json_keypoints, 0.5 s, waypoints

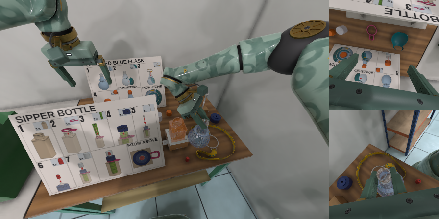R 430 -197 954, -44 -58 -69, -80 60 1, 28. L 548 206 1095, 16 1 -99, -3 100 1, 110. Base. Camera 181 -10 1295, 70 -8 -71, -12 -99 0
{"right": {"points": [482.9, -127.8, 1036.8, 449.0, -211.3, 954.1, 410.6, -182.2, 954.4]}, "left": {"points": [528.8, 204.0, 1213.7, 545.9, 270.5, 1095.7, 550.2, 140.6, 1094.7]}, "base": [0.0, 0.0, 0.000]}

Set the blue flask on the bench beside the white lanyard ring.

{"right": {"points": [482.8, -127.7, 1031.8, 466.7, -224.2, 948.6, 393.7, -169.1, 949.1]}, "left": {"points": [529.0, 205.1, 1213.7, 545.8, 270.5, 1095.1, 550.2, 140.6, 1095.3]}}
